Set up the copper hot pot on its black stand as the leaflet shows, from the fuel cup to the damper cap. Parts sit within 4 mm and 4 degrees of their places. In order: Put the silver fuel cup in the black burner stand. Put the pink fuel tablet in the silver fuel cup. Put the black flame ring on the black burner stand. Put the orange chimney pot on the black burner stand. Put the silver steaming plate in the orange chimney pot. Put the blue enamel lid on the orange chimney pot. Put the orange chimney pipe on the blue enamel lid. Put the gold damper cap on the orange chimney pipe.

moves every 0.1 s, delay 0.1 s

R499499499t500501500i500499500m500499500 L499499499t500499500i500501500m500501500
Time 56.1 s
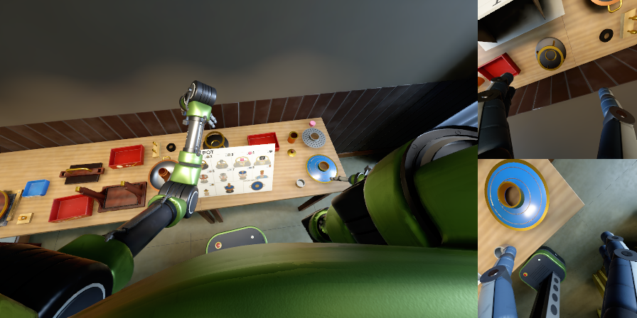C564 R634714318506599516586503449126t500425646i512574647m488574647e568652264 L456664383502597523406494534126t500575645i512426647m488426647e455639283

R498498499t500509500i500491500m500491500 L494501497501495498500t500491500i500509500m500509500
R497496499t500512500i500488500m500488500 L485504495503488496500t500488500i500512500m500512500
R496495500t500511500i500489500m500489500 L479509493505480493500t500489500i500511500m500511500
R494495501t500510499i500490499m500490499 L476512493507475491500t500489500i500511500m500511500
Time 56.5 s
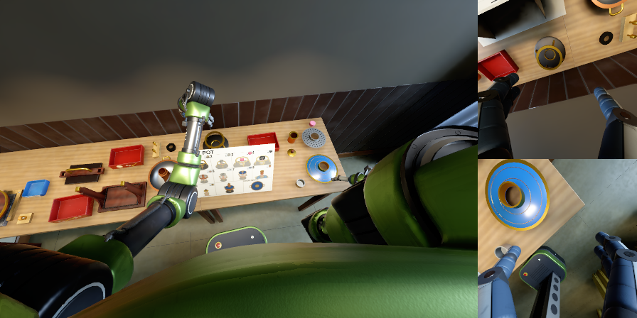C564 R633713318506599516586503449112t500435646i512564647m488564647e567653264 L453665382503597525404496526113t500566646i512436647m488436647e454639283

R492496501500499500500t500511500i500489500m500489500 L478514493507472490500t500489500i500511500m500511500
R490498502499499500500t500511500i500489500m500489500 L478515493507470489500t500489500i500511500m500511500
R489501502499498500500t500512500i500488500m500488500 L480516493507470489500t500489500i500511500m500511500
R488502502t500511500i500489500m500489500 L479516493508470489500t500489500i500511500m500511500
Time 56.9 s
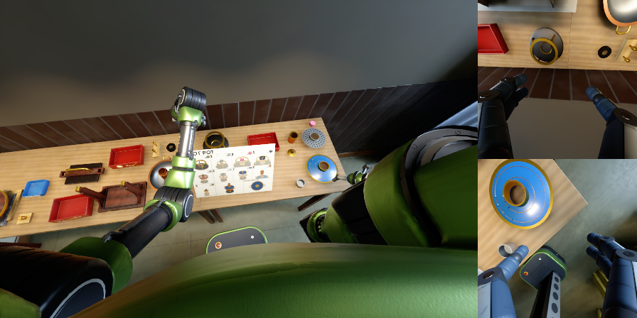C564 R631712319506599515587503450088t500447646i512552647m488552647e566653264 L446670380504594534400507493088t500553646i512448647m488448647e451641281

R488503502499498500500t500511500i500489500m500489500 L480517493508470488500t500489500i500511500m500511500
R487503502499498500500t500511500i500488500m500488500 L479517493507470488500t500489500i500512500m500512500
R487504503498498501500t500512500i500488500m500488500 L479516493507470488500t500489500i500512500m500512500
R486505503498498501500t500512500i500488500m500488500 L479515492507470488500t500488500i500512500m500512500
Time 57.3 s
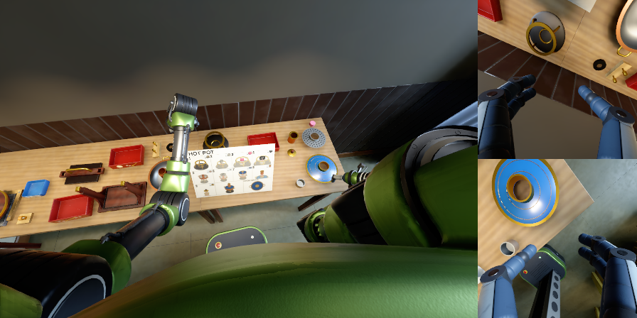C564 R628713320505599514588502452065t500458646i512540647m488540647e564653263 L440675379504590543409521464066t500542646i512459647m488459647e448643278

R485505504498498501500t500512500i500488500m500488500 L479514491507470488500t500488500i500512500m500512500
R485505503499497500500t500513500i500488500m500488500 L478513491507471487500t500487500i500513500m500513500
R485505503499497500500t500513500i500487500m500487500 L477512491507471487500t500488500i500512500m500512500
R484506504499497500500t500512500i500487500m500487500 L476511489507471487500t500491497i500507498m500507498
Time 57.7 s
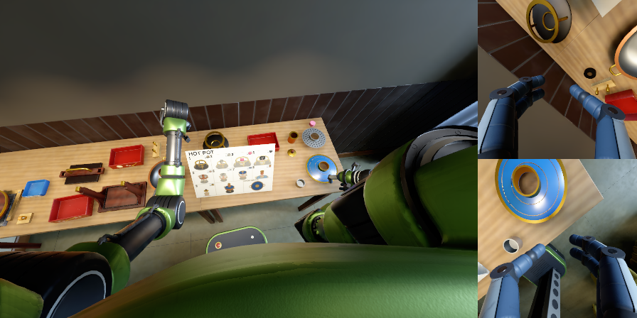C564 R622716322504599512589502455033t500475646i512525647m488525647e562653263 L432681376499585552435539435034t500526646i512475647m488475647e445645275

R484506504498498501500t500508497i500493498m500493498 L476509488507470487500t500496500i500504500m500504500
R484506504498498501500t500504500i500496500m500496500 L476507488507470487500t500493498i500506499m500506499
R484505503498498501500t500507497i500494498m500494498 L476506487507471487500t500486495i500511497m500511497
R484506503498498500500t500515494i500488496m500488496 L476504486506471487500t500497499i500503499m500503499
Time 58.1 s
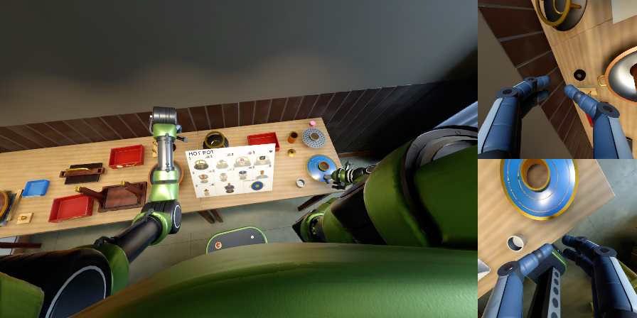C564 R618718323503599510590501457014t500484644i512516646m488516646e560654263 L425684374493582557463551422022t500519645i512481646m488481646e442646271

R484506504498497500500t500503499i500497499m500497499 L475502485506471487500t500504502i500498501m500498501
R484506504t500508497i500493498m500493498 L475500485506471486500
R484505504499497501500t500491505i500506503m500506503 L476498485506471486500
R484505503499498501500t500493503 L477496484506471486500
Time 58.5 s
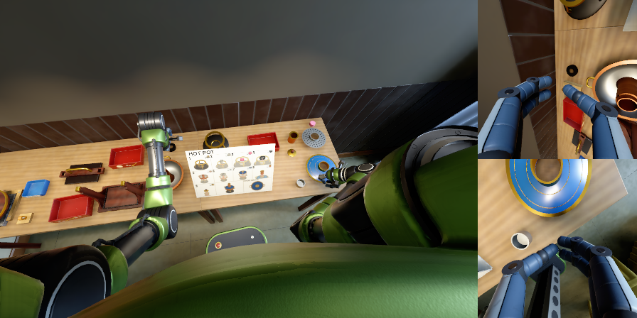C564 R612720325503600508591501460000t500492642i512509644m488509644e559654262 L416685369485579559500560420017t500517645i512483646m488483646e439648267

R485505504498497501500 L477495484506471486500t500501500i500499500m500499500
R486505503 L477494483506470487500
R486505503498498500500 L477492484506470487500
R486505503499498500500 L478492483505471486500
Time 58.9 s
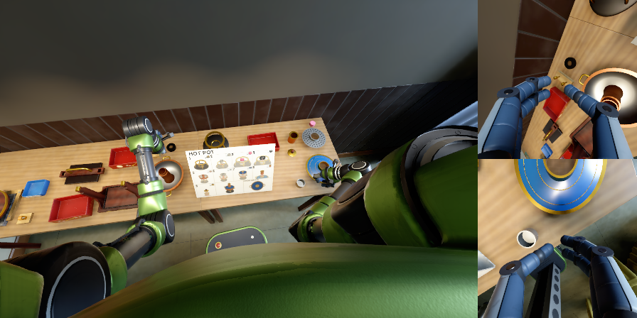C564 R607722327502600506593501462011t500486645i512513647m488513647e558654262 L408683364478578558537562431020t500519646i512482647m488482647e437649263

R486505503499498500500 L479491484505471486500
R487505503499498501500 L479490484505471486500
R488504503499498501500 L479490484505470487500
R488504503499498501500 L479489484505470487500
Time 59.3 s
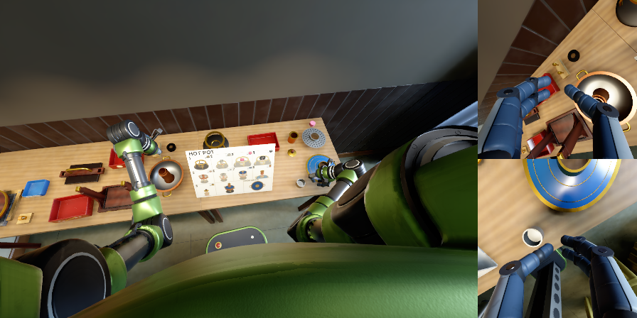C564 R602724328501600504594500465011t500485645i512514647m488514647e556654261 L400680358470579553571556457021t500519645i512482647m488482647e435650259

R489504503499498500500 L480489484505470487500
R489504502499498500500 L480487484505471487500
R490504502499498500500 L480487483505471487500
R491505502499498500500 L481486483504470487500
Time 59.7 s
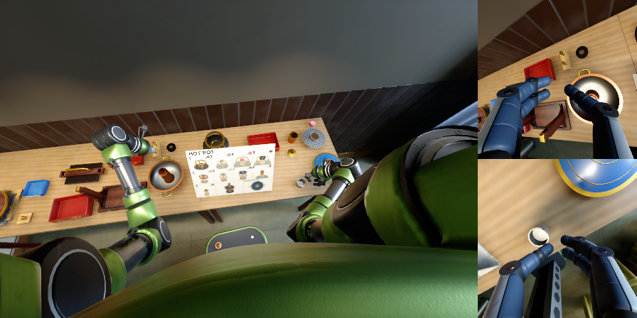C564 R598726329501600502594500467011t500485645i512514647m488514647e556654261 L393676353465582546589545489021t500519645i512482647m488482647e434651256

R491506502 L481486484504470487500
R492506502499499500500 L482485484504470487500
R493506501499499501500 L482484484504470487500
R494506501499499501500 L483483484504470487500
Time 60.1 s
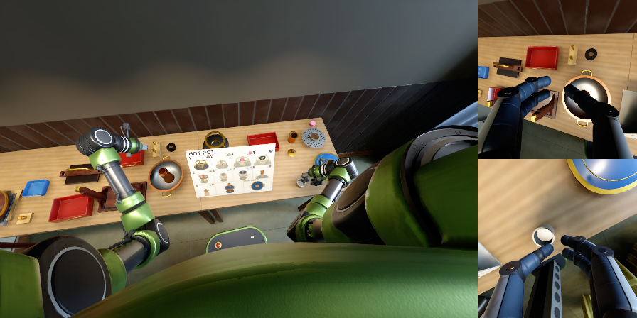C564 R595728330501600501595500468011t500485645i512514647m488514647e556654261 L386672347463585537592530523021t500519645i512482647m488482647e433651254

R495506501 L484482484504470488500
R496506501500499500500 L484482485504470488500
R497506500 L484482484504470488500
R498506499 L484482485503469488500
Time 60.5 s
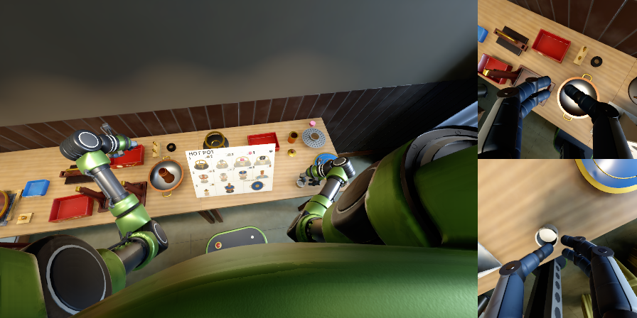C564 R594730331500600500595500470011t500485645i512514647m488514647e556654261 L381666342465589528581515556021t500519645i512482647m488482647e431651253

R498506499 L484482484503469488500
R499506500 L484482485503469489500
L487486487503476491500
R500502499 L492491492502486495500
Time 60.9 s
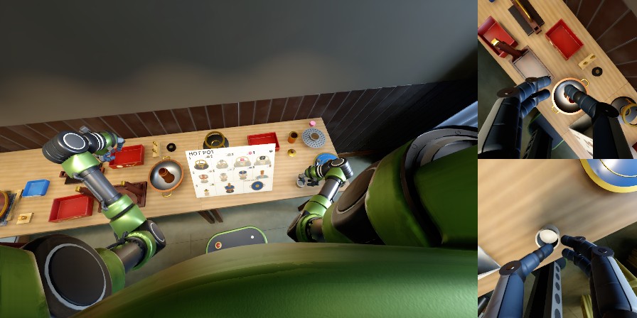C564 R593733331500600500595500470011t500485645i512514647m488514647e556654262 L375660337469593519557502582021t500519645i512482647m488482647e429651253

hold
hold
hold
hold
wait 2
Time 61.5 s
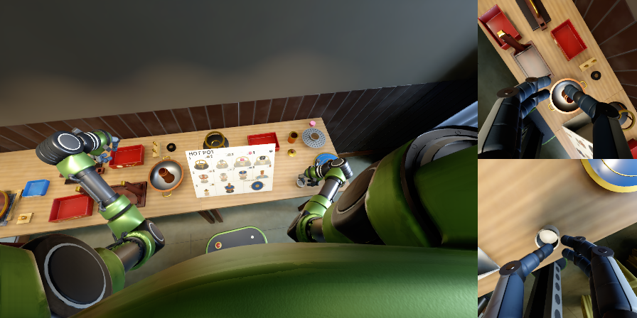C564 R593733331500600500595500470011t500485645i512514647m488514647e556654262 L374659336470594517550500587021t500519645i512482647m488482647e429650253

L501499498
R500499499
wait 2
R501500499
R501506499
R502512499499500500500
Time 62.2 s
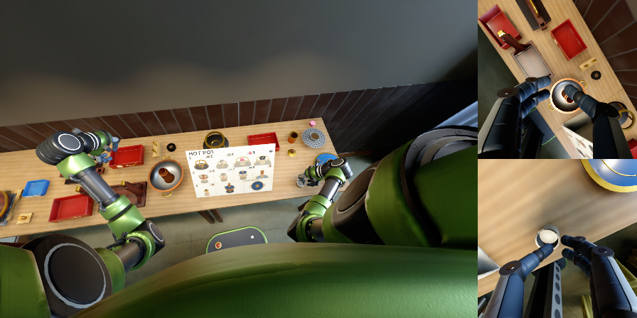C564 R593733331500600500595500470011t500485645i512514647m488514647e556654262 L374659335470594517550500586021t500519645i512482647m488482647e429651253

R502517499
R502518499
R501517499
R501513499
